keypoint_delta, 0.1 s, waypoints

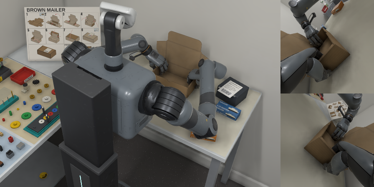R 316 1210 1407, 10 96 26, -81 -7 58, 6, tips 17 36 123, 24 57 124, 6 60 125, -14 61 121. L 132 1211 1522, 20 96 21, -87 7 49, 6, tips 16 -37 122, 25 -58 123, 6 -60 124, -14 -61 121. Base. Camera 2035, 2 67 74, 100 -2 0

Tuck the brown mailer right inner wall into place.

R471500491496499504506500497t501508498i500495499m500499500r500499500 L481500491506500498496500503t501492498i500503499m500501500r500502499 B500500500
